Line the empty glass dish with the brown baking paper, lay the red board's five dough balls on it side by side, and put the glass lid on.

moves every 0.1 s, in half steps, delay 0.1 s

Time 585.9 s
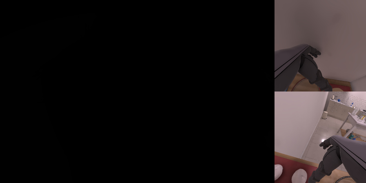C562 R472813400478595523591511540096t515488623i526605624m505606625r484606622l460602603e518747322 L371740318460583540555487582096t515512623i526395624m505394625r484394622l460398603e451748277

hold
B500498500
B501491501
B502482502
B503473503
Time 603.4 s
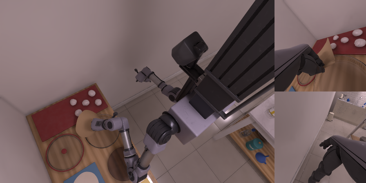C562 R548853473476595521587511549096t515488623i526605624m505606625r484606622l460602603e601787399 L465805344489599503597511477000t514462626i521450626m505450626r488458558l473461553e528785268

L568560484498500494500
L560564486498500494500l500500501
L554564488500500494500
L544562490500500496500
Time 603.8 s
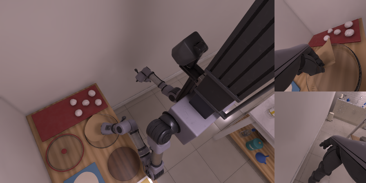C562 R548853473476595521587511549096t515488623i526605624m505606625r484606622l460602603e601787399 L479818341493600501597507477000t514462626i521450626m505450626r488458558l473461553e554790273

L536564490
L528562494500500498500
L520558496
L512550496
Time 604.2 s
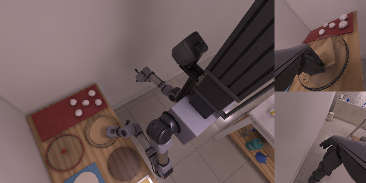C562 R548853473476595521587511549096t515488623i526605624m505606625r484606622l460602603e601787399 L486831339495600501597505477000t514462626i521450626m505450626r488458559l473461554e568788274

L508540498
L502524500
L500508500
hold
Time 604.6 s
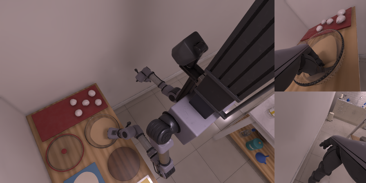C562 R548853473476595521587511549096t515488623i526605624m505606625r484606622l460602603e601787399 L487838339495600501597505477000t514462626i521450626m505450626r488458559l473461554e571788274

hold
hold
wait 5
L500498500t502489497i500505498m500503498
L500494500t501495498i500500499m500498499r500501502l500501502
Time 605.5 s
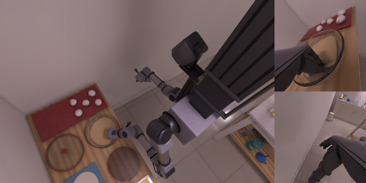C562 R548853473476595521587511549096t515488623i526605624m505606625r484606622l460602603e601787399 L487838339495600501597505477000t514462626i521450626m505450626r488458559l473461554e571788274

L496478502t501504499i501491501m500490500r500501505l500501504
L492462502502498500500t501508499i501486500m500486500r500501506l500501505
L482446504506490502500t501509499i501484501r500501505l500501504
L474442504512484504500r500501503
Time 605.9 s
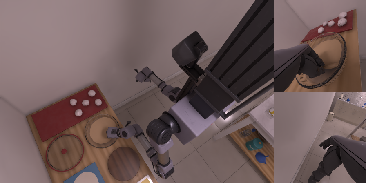C562 R548853473476595521587511549096t515488623i526605624m505606625r484606622l460602603e601787399 L486832339495600502597505478010t515466625i521443627m505440625r489459564l473462558e570788274

L470444506516478506500t500503500i500495499
L468450504518476506500
L474460504516480506500
L480472502510486504500
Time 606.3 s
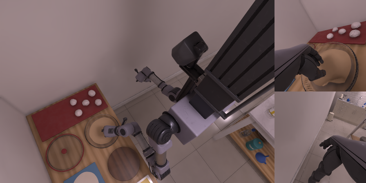C562 R548853473476595521587511549096t515488623i526605624m505606625r484606622l460602603e601787399 L480821340490599513599511495021t515471625i522435625m505436625r489460566l473463559e564789272

L490486502506490502500
L496496502
hold
L500500500
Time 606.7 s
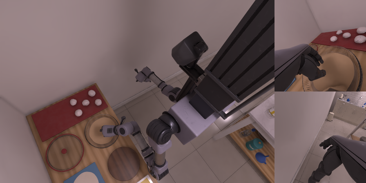C562 R548853473476595521587511549096t515488623i526605624m505606625r484606622l460602603e601787399 L478818341488598516599512501021t515471625i522435625m505436625r489460566l473463559e561789272

B501500499
B507494493
B517483482
B526473472
B528471470
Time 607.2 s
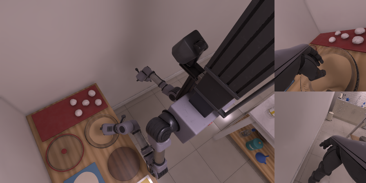C562 R551854476476595521588512547096t515488623i526605624m505606625r484606622l460602603e602787403 L478818346488598516599512499021t515471625i522435625m505436625r489460566l473463559e560789277

B523477476
B511489489
hold
hold
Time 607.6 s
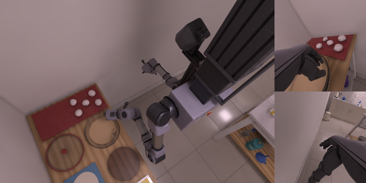C562 R564853495478595523591511540096t515488623i526605624m505606625r484606622l460602603e609787416 L482818370489598517599512492021t515471625i522435625m505436625r489460566l473463559e559789294

hold
hold
hold
hold
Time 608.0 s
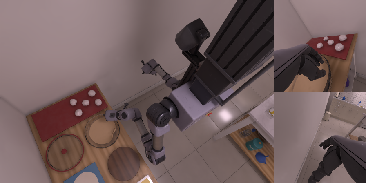C562 R563853493478595523591511541096t515488623i526605624m505606625r484606622l460602603e609787415 L481818368489598517599512492021t515471625i522435625m505436625r489460566l473463559e559789293

L488502510508496500500m500499500
L476506524516492500500t500504500i500496500m500495500
L466510534524488502500t500507500i501493500m500492500
L462510540528484502500t500510500i501490500m500490500
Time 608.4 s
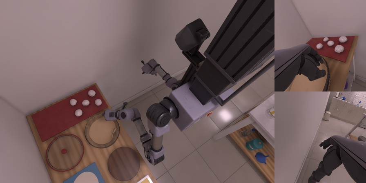C562 R563853493478595523591511541096t515488623i526605624m505606625r484606622l460602603e609787415 L478819372488596524599513497025t515473625i522433625m505433625r489460566l473463559e555790294

L458512544530484502500t500511500i501489500m500489500
L456512544530484502500t500512500i501489500m500489500
L458512542530484502500t500512500i501489500m500489500
L458512544532484502500t500512500i501489500m500489500
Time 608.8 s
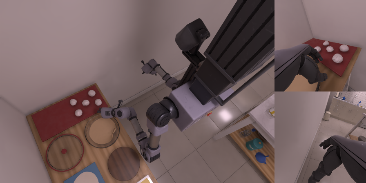C562 R563853493478595523591511541096t515488623i526605624m505606625r484606622l460602603e609787415 L470821381484590540599513510047t515484625i523422625m505422625r489460566l473463559e550792297

L458512544530484504500t500512500i501489500m500489500
L460512542528486502500t500512500i501489500m500489500
L468510534524488502500t500512500i501489500m500489500
L476508526518490502500t501511499m500488500
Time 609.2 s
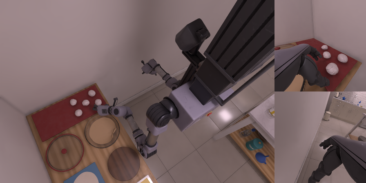C562 R563853493478595523591511541096t515488623i526605624m505606625r484606622l460602603e609787415 L461823391477579557597511523076t514499625i525408626m505408626r489460566l473463559e546794304

L488504514510494500500t501508499i501492500m500491500
hold
hold
Li500499500
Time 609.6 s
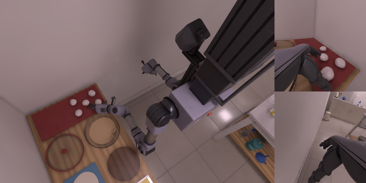C562 R563853493478595523591511541096t515488623i526605624m505606625r484606622l460602603e609787415 L458824394474574563595509529096t515510624i526397625m505396626r489460566l473463559e544795307

hold
hold
hold
L502500500
hold
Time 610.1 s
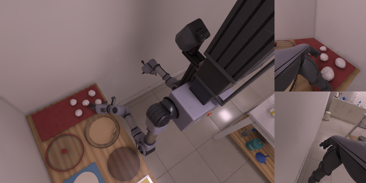C562 R563853493478595523591511541096t515488623i526605624m505606625r484606622l460602603e609787415 L458824394474574562595509529096t515511623i526396625m505396626r489460566l473463559e544795307

hold
hold
L494518512t500493501i500503501m500503500
L490538526t500489501i499507501m500506500
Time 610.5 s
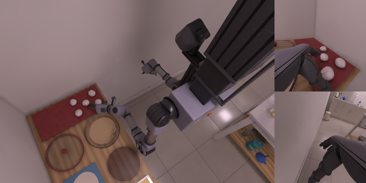C562 R563853493478595523591511541096t515488623i526605624m505606625r484606622l460602603e609787415 L457825395474574562595509529096t515510624i526396625m505396626r489460566l473463559e544795308

L488544534t500487501i499510501m500509500
L488544532t500488500i499510500m500510500
L490536524t500489500i499508499m500511500
L494524516t500489500i499508499m500511500
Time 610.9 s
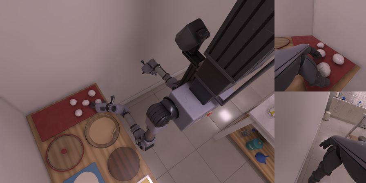C562 R563853493478595523591511541096t515488623i526605624m505606625r484606622l460602603e609787415 L455833401474574562595509529074t516496624i525408626m505406626r489460566l473463559e544797315

L496512508t500488500i499509500m500512500
L498506502t499488500i499510500m500511500
L498502500i499511500m500511500
Lt500498500i499511500m500505500
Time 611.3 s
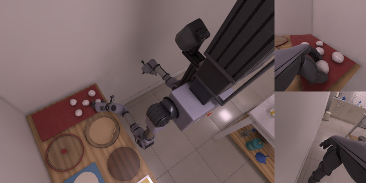C562 R563853493478595523591511541096t515488623i526605624m505606625r484606622l460602603e609787415 L455836403474574562595509529048t515482625i524419626m505420626r489460566l473463559e543797318

Lt500498500i500505500m500506500
L500500500t500497500i500504500m500505500
Lt500497499i500501499m500503499r500500499l500500499
L500498500t500496499i500502499m500503499r500500498
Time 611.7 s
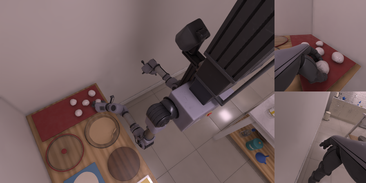C562 R563853493478595523591511541096t515488623i526605624m505606625r484606622l460602603e609787415 L454836403474574562595509529041t515482625i523426626m505426626r489460566l473463559e543797318

L500488500i500502499l500499498
L500474500r500500498
L502454496i500502500
L504440492l500500499
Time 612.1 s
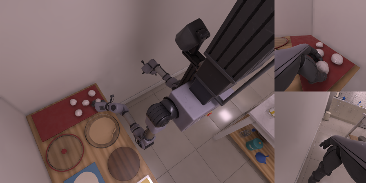C562 R563853493478595523591511541096t515488623i526605624m505606625r484606622l460602603e609787415 L454832403474574563595509529039t515480624i523427625m505426625r489460563l473462557e543797318

L506446490
L506458490
L504476494
Lr500499499
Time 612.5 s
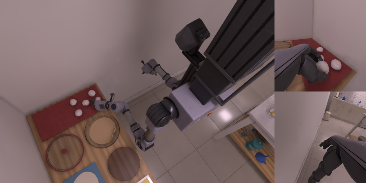C562 R563853493478595523591511541096t515488623i526605624m505606625r484606622l460602603e609787415 L456821400474574563595509529038t515480624i523428625m505427625r489460563l473462557e543797314

hold
hold
L510498480
L522498456498500500500
L536500428
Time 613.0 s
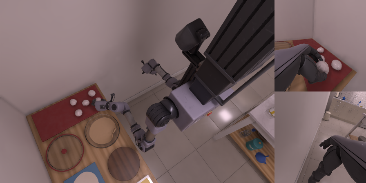C562 R563853494478595523591511541096t515488623i526605624m505606625r484606622l460602603e609787415 L457821398474574562595509529038t515480624i523428625m505427625r489459562l473462557e544796313

L545500414496500500500
L549500408496502498500
L549500406
L549500406498500498500
